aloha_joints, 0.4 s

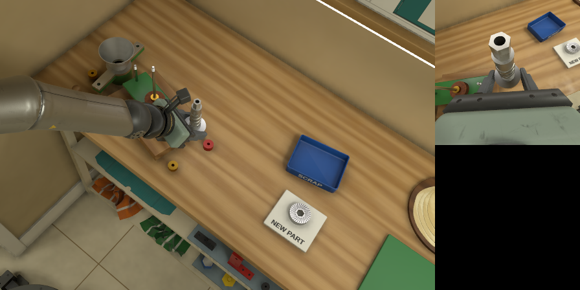R joints 10 31 -5 106 19 -3 -14, 676 -166 174, 67 -21 -71, -31 -95 0, 54. Torso joints 579. Base. Camera 228 -472 1052, 44 23 -87, 60 -79 10
[0.172, 0.549, -0.085, 1.855, 0.330, -0.045, -0.247, 0.49, 0.579, 0.000, 0.000, 0.000]

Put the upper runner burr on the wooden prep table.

[0.395, 0.721, 0.113, 1.868, 0.214, -0.235, -0.259, 0.40, 0.579, 0.000, 0.000, 0.000]
